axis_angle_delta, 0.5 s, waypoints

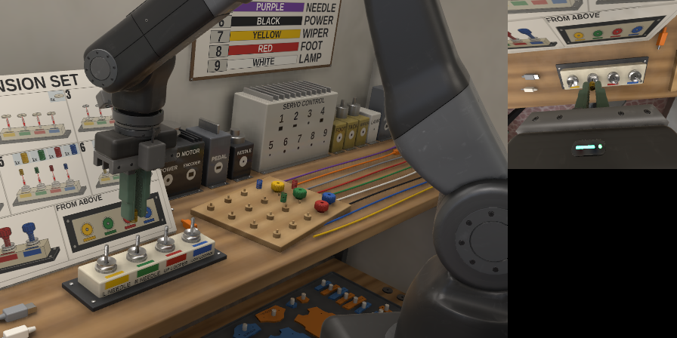R 378 352 109, 0 0 -100, 53 -84 1, 11. Base. Camera -448 431 492, 90 -28 -34, -25 -96 11

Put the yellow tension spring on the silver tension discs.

position: -4.0 3.8 -1.4; rotation: 0.74 0.66 0.12 0.3; gripper: 0.6
base: 0.0 0.0 0.0
